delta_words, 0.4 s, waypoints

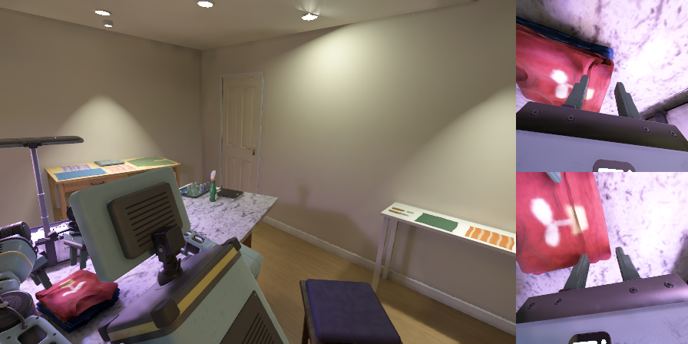R -669 632 893, -3 98 -19, -92 5 40, 45. L -715 632 778, 14 97 19, -91 5 41, 45. Base. Camera 727, 1 25 97, 100 -5 0

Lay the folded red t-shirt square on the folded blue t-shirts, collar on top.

R right 7 up 31 near 4 tipaway 1 tipleft 1 open 4 L right 7 up 31 near 4 tipleft 2 open 4 B500500500
